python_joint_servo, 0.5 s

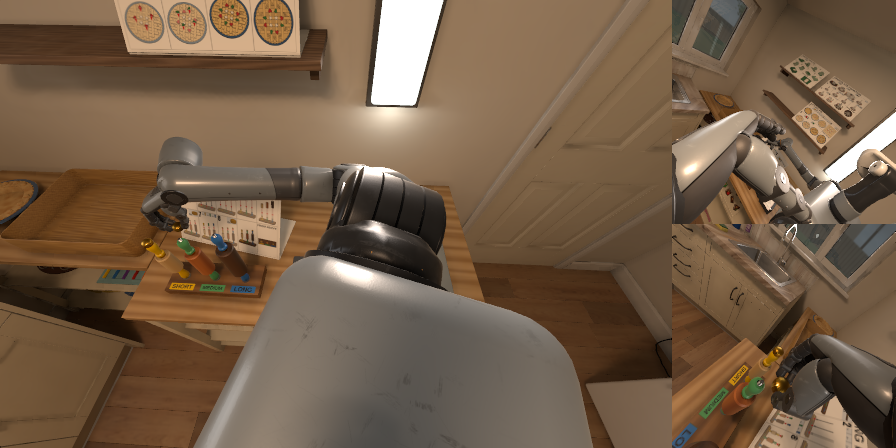R joints 14 51 -17 110 48 -65 11, 587 -288 322, 0 1 -100, 94 35 0, 20, tips 17 28 123, 25 65 124, 6 64 124, -14 43 56. L joints 16 60 68 114 -38 102 -105, 169 294 835, -27 -93 -24, -96 28 -1, 96, tips 17 13 122, 29 -106 123, 6 -107 125, -18 -107 121. Torso joints 870. Base. Head -71 54. Camera 73 -70 835, 19 -56 -81, -95 -32 0
right.servo_j([0.240, 0.888, -0.294, 1.913, 0.837, -1.132, 0.186])
right.gripper.move(0.020)
right.move_thumb(0.017, 0.028, 0.123)
right.move_index(0.025, 0.065, 0.124)
right.move_middle(0.006, 0.064, 0.124)
right.move_ring(-0.014, 0.043, 0.056)
left.servo_j([0.288, 1.043, 1.184, 1.989, -0.671, 1.781, -1.826])
left.gripper.move(0.096)
left.move_thumb(0.017, 0.013, 0.122)
left.move_index(0.029, -0.106, 0.123)
left.move_middle(0.006, -0.107, 0.125)
left.move_ring(-0.018, -0.107, 0.121)
torso.move(0.870)
base.move(0.000, 0.000, 0.000)
head.move(-1.247, 0.942)

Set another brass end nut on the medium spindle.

right.servo_j([0.226, 0.858, -0.332, 1.946, 0.767, -1.131, 0.240])
right.gripper.move(0.005)
right.move_thumb(0.018, 0.040, 0.120)
right.move_index(0.025, 0.059, 0.123)
right.move_middle(0.006, 0.060, 0.123)
right.move_ring(-0.013, 0.043, 0.056)
left.servo_j([0.288, 1.043, 1.183, 1.990, -0.672, 1.781, -1.826])
head.move(-1.245, 0.940)
